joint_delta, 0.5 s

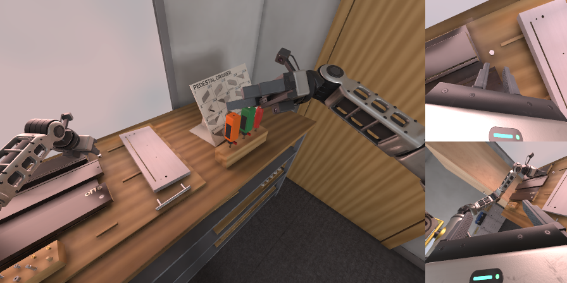R joints 55 49 -44 97 145 -67 -27, 429 -93 380, -15 98 -8, 77 7 -64, 110. L joints 44 39 -28 65 41 -68 1, 616 416 92, 49 7 -87, -3 -100 -9, 29. Torso joints 479. Base. Camera 124 -8 540, 75 -8 -66, -10 -99 0

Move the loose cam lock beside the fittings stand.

R500500500500500500500501 L539430516380374617667500 B500500500
